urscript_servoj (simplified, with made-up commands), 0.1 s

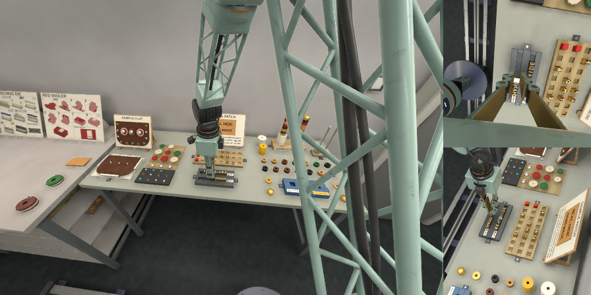R joints -32 28 123 0 29 -58, 552 326 78, 0 0 -100, 100 0 0, 16. Torso joints 21. Camera 64 219 660, 76 8 -65, 11 -99 0
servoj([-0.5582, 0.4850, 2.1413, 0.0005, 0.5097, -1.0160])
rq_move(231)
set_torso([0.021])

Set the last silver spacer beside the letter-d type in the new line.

servoj([-0.5574, 0.4885, 2.1354, 0.0024, 0.5186, -1.0182])
rq_move(234)
